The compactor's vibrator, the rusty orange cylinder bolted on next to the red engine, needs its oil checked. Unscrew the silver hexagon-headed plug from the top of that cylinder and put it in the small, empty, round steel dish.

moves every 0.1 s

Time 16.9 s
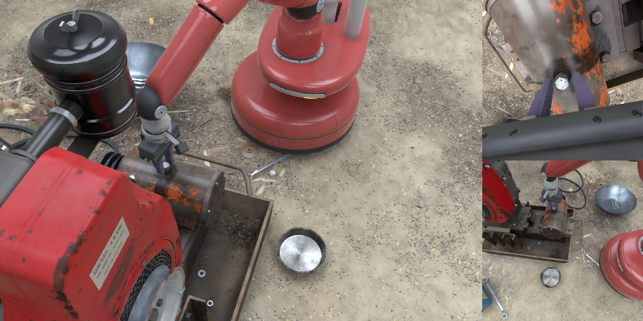C552 R448733428500600500444500417032e501628480

R500499500500556500500
R500499501500556500500
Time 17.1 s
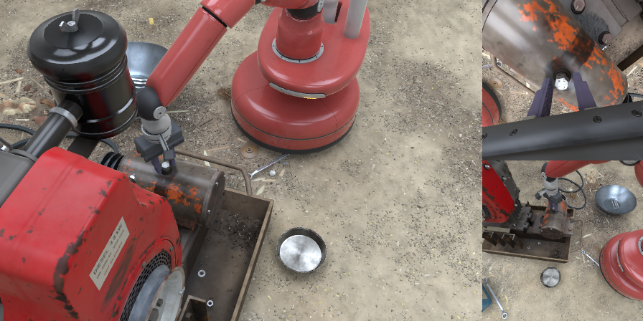C552 R448733428501600500421500439032e504629477

R500499500500555501500
R500500500500539500500
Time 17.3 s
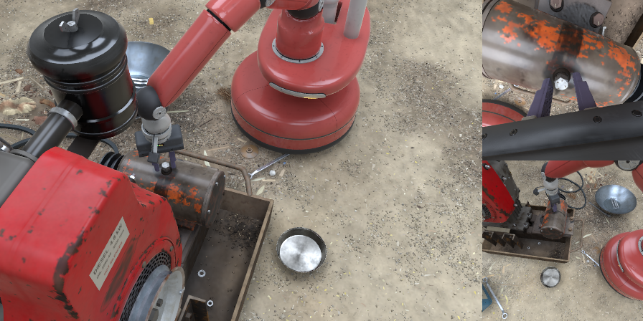C552 R448733428500600500401500483032e507630475

R501500500500517500500
hold
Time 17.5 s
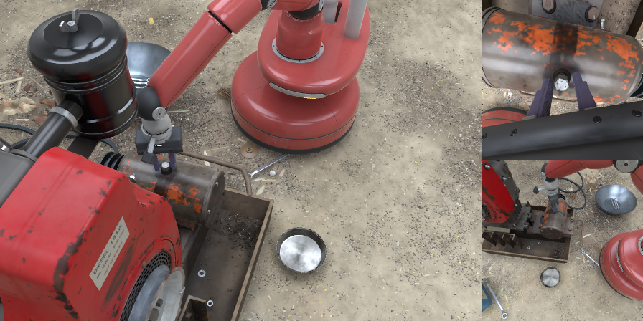C552 R448733428500600500400500491032e508630474

R501499500500500500468
R500499501
